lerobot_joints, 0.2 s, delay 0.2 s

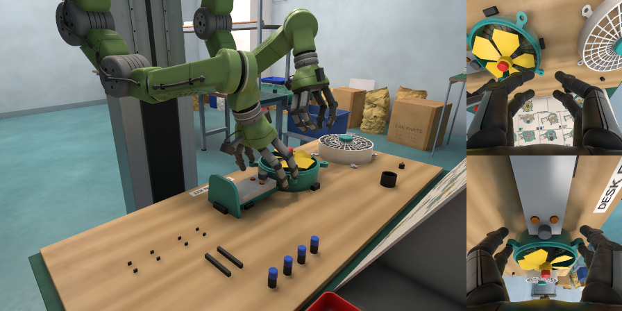R joints -16 -24 58 66 164 114 -19, 430 3 63, 1 39 -92, -100 -1 -1, 115, tips 18 -65 147, 18 65 146, -18 67 145, -18 -65 147. L joints -2 -31 50 101 140 125 35, 447 171 143, 34 -7 -94, 24 97 1, 32, tips 18 24 147, 18 -23 147, -18 -24 147, -18 23 147. Torso joints 761. Base. Camera 853 -475 351, -70 61 -37, 67 75 -2
{"right_j1.pos": -16.4, "right_j2.pos": -23.6, "right_j3.pos": 57.8, "right_j4.pos": 66.2, "right_j5.pos": 164.4, "right_j6.pos": 113.8, "right_j7.pos": -19.0, "right_grip.pos": 91, "right_thumb_x.pos": 18.3, "right_thumb_y.pos": -65.3, "right_thumb_z.pos": 146.7, "right_index_x.pos": 18.4, "right_index_y.pos": 65.3, "right_index_z.pos": 146.4, "right_middle_x.pos": -18.4, "right_middle_y.pos": 67.4, "right_middle_z.pos": 145.0, "right_ring_x.pos": -18.4, "right_ring_y.pos": -65.4, "right_ring_z.pos": 146.5, "left_j1.pos": -1.6, "left_j2.pos": -31.1, "left_j3.pos": 50.0, "left_j4.pos": 101.3, "left_j5.pos": 139.9, "left_j6.pos": 125.0, "left_j7.pos": 35.0, "left_grip.pos": 25, "left_thumb_x.pos": 18.2, "left_thumb_y.pos": 24.1, "left_thumb_z.pos": 146.9, "left_index_x.pos": 18.4, "left_index_y.pos": -23.5, "left_index_z.pos": 146.5, "left_middle_x.pos": -18.4, "left_middle_y.pos": -24.1, "left_middle_z.pos": 146.6, "left_ring_x.pos": -18.4, "left_ring_y.pos": 23.5, "left_ring_z.pos": 146.8, "t1.pos": 761.0, "forward.pos": 0.0, "left.pos": 0.0, "turn_left.pos": 0.0}

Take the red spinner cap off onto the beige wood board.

{"right_j1.pos": -16.9, "right_j2.pos": -23.3, "right_j3.pos": 56.9, "right_j4.pos": 65.4, "right_j5.pos": 164.0, "right_j6.pos": 112.7, "right_j7.pos": -18.3, "right_grip.pos": 91, "right_thumb_x.pos": 18.3, "right_thumb_y.pos": -65.2, "right_thumb_z.pos": 146.7, "right_index_x.pos": 18.4, "right_index_y.pos": 65.3, "right_index_z.pos": 146.3, "right_middle_x.pos": -18.4, "right_middle_y.pos": 62.4, "right_middle_z.pos": 148.0, "right_ring_x.pos": -18.4, "right_ring_y.pos": -64.4, "right_ring_z.pos": 146.5, "left_j1.pos": -16.5, "left_j2.pos": -37.7, "left_j3.pos": 32.5, "left_j4.pos": 119.9, "left_j5.pos": 144.2, "left_j6.pos": 91.6, "left_j7.pos": 74.9, "left_grip.pos": 25, "left_thumb_x.pos": 18.2, "left_thumb_y.pos": 24.0, "left_thumb_z.pos": 146.9, "left_index_x.pos": 18.4, "left_index_y.pos": -23.9, "left_index_z.pos": 146.6, "left_middle_x.pos": -18.4, "left_middle_y.pos": -24.1, "left_middle_z.pos": 146.7, "left_ring_x.pos": -18.4, "left_ring_y.pos": 23.6, "left_ring_z.pos": 147.0, "t1.pos": 760.1, "forward.pos": 0.1, "left.pos": 0.2, "turn_left.pos": 0.0}
